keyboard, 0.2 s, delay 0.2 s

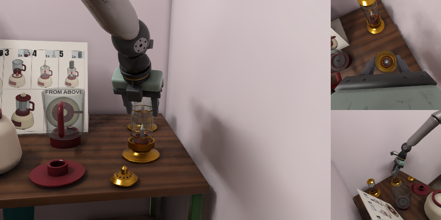R -47 227 754, 9 84 54, 99 0 -17, 57. Camera 1106, 2 29 96, 100 -5 0

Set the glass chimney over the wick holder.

> f5 x10
